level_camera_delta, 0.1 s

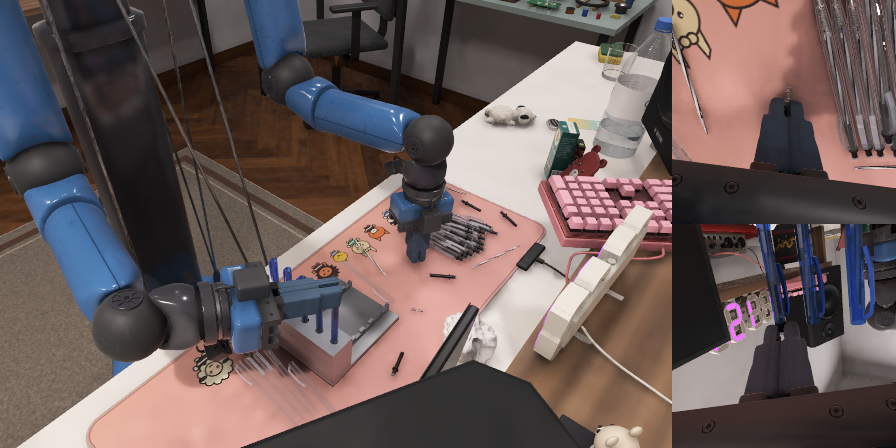R -5 451 408, 93 14 33, -34 1 94, 4. L 147 609 648, 2 100 -5, 96 0 29, 4. Base. Camera 1375, 0 64 77, 100 -1 0

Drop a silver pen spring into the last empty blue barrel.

R500503500500500502496 L501503500500500500496
